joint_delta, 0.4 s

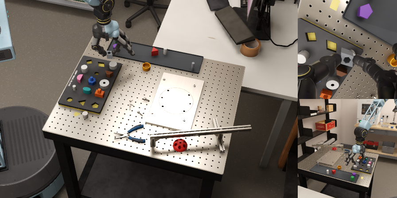R joints 57 35 49 125 -47 36 34, 570 -147 974, 5 -1 -100, 99 -14 5, 20, tips 0 -23 176, 30 95 177, 0 20 178, -30 100 174. Torso joints 558. Base. Camera 283 -1594 2383, 20 61 -76, 95 -30 1

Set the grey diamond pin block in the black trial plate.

R487490464556466446548485t500506498i500500499m500489496r500499500
